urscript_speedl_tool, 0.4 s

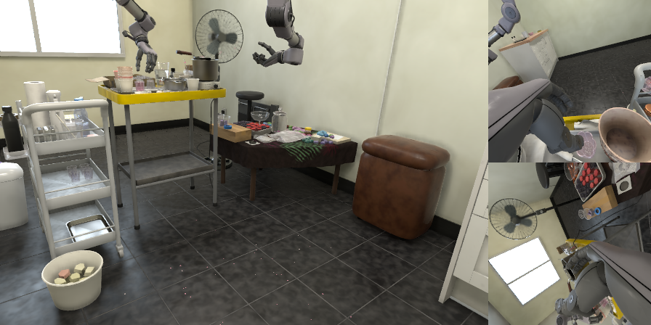R 73 24 1793, -81 -51 28, -26 76 60, 58, tips 15 10 124, 24 83 125, 5 84 125, -11 40 66, -27 38 59. L -495 137 1669, -17 95 -26, -85 -1 53, 54, tips 15 -12 124, 24 -82 126, 5 -81 125, -11 -40 66, -27 -37 59. Base. Camera 1009, 1 34 94, 100 -4 0

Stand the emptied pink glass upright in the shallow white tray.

speedl(in_tool([0.000, 0.000, 0.000, 0.00, 0.00, 0.00]), a=5) # right
rq_move(99) # right
set_thumb([0.000, 0.000, 0.000]) # right
set_index([0.000, 0.000, 0.000]) # right
set_middle([0.000, 0.000, 0.000]) # right
set_ring([0.000, 0.000, 0.000]) # right
set_little([0.000, 0.000, 0.000]) # right
speedl(in_tool([0.019, -0.084, -0.096, 0.00, 0.00, 0.00]), a=5) # left
rq_move(111) # left
set_thumb([0.000, 0.000, 0.000]) # left
set_index([0.000, 0.000, 0.000]) # left
set_middle([0.000, 0.000, 0.000]) # left
set_ring([0.000, 0.000, 0.000]) # left
set_little([0.000, 0.000, 0.000]) # left
set_base([0.000, 0.000, 0.000])
